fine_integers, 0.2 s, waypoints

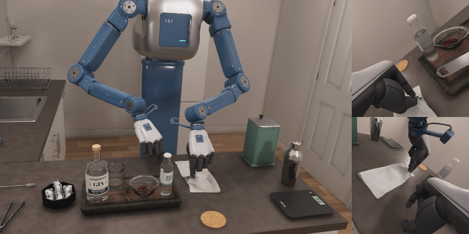R 568 -159 52, -3 12 -99, 94 35 1, 18, tips 21 38 177, 30 94 178, 1 62 105, -15 57 94, -30 56 85. L 761 -15 62, 1 0 -100, -100 5 -1, 0, tips 21 -55 177, 23 -74 179, 9 -64 89, -14 -61 79, -31 -59 72. Camera 1937 -421 797, -91 24 -35, 23 97 7
56792,-15854,5153,-17396,-24962,-1226,1834,2103,3818,17677,3001,9414,17803,129,6150,10514,-1519,5695,9360,-3035,5556,8502,76140,-1531,6240,-21533,22745,-157,0,2093,-5471,17730,2337,-7407,17863,905,-6377,8904,-1402,-6068,7931,-3126,-5924,7223

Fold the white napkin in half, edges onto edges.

56778,-15821,5149,-17397,-24961,-1220,1840,2073,3832,17596,2828,9436,17793,115,6222,10567,-1600,5695,9360,-2964,5564,8500,76136,-1420,6211,-21354,22554,-683,0,2186,-6707,17343,2498,-6259,17520,907,-6370,8947,-1463,-6042,7947,-3035,-5923,7274
